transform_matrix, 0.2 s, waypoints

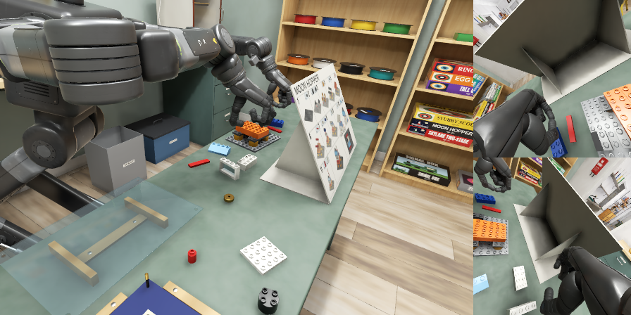R 532 -101 897, 1 -1 -100, 98 20 0, 24, tips 17 19 106, 16 74 108, 6 43 74, -10 40 66, -22 39 59. L 643 227 848, 0 0 -100, -93 36 0, 0, tips 17 -40 107, 19 -52 108, 7 -44 74, -10 -40 66, -21 -39 60. Base. Camera 492 -760 1173, 1 87 -49, 100 3 8
right matrix: -0.201 0.980 0.006 0.532 0.980 0.201 -0.006 -0.101 -0.007 0.005 -1.000 0.897; gripper: 0.024; thumb: 0.017 0.019 0.106; index: 0.016 0.074 0.108; middle: 0.006 0.043 0.074; ring: -0.010 0.040 0.066; little: -0.022 0.039 0.059
left matrix: -0.363 -0.932 -0.002 0.643 -0.932 0.363 0.000 0.227 0.001 0.001 -1.000 0.848; gripper: 0.000; thumb: 0.017 -0.040 0.107; index: 0.019 -0.052 0.108; middle: 0.007 -0.044 0.074; ring: -0.010 -0.040 0.066; little: -0.021 -0.039 0.060
base: 0.000 0.000 0.000

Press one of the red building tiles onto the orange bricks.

right matrix: -0.201 0.980 0.006 0.532 0.980 0.201 -0.007 -0.101 -0.008 0.004 -1.000 0.897; thumb: 0.016 0.019 0.107; index: 0.016 0.075 0.108; middle: 0.006 0.043 0.073; ring: -0.010 0.041 0.066; little: -0.021 0.039 0.058
left matrix: -0.409 -0.912 0.000 0.642 -0.912 0.409 -0.001 0.227 0.001 0.000 -1.000 0.822; thumb: 0.017 -0.042 0.105; index: 0.019 -0.049 0.106; middle: 0.007 -0.044 0.071; ring: -0.010 -0.040 0.063; little: -0.021 -0.039 0.057
